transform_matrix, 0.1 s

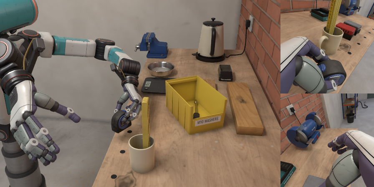R 496 -461 300, 77 3 -64, 3 -100 0, 93, tips 15 -10 122, 21 103 119, 4 105 123, -13 105 119, -28 102 98. L 505 -57 83, -40 -63 -66, -85 53 0, 27, tips 14 -23 122, 24 -64 123, 6 -65 123, -8 -29 69, -16 -30 60. Camera 731 -884 616, -17 87 -46, 99 17 -3
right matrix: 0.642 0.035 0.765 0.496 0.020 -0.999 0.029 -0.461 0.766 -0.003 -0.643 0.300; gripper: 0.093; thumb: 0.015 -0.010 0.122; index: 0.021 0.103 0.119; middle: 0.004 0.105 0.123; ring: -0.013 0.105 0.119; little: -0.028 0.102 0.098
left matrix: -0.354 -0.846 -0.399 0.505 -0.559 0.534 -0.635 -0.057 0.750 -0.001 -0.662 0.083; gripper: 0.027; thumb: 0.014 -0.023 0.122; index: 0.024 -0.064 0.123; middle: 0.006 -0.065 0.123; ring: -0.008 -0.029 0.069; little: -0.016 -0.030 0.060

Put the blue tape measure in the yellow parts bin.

right matrix: 0.642 0.035 0.766 0.496 0.020 -0.999 0.029 -0.461 0.766 -0.003 -0.642 0.300
left matrix: -0.354 -0.845 -0.400 0.505 -0.558 0.534 -0.635 -0.057 0.751 -0.001 -0.661 0.083; gripper: 0.012; thumb: 0.017 -0.047 0.115; index: 0.022 -0.052 0.120; middle: 0.006 -0.054 0.118; ring: -0.008 -0.028 0.066; little: -0.016 -0.030 0.059
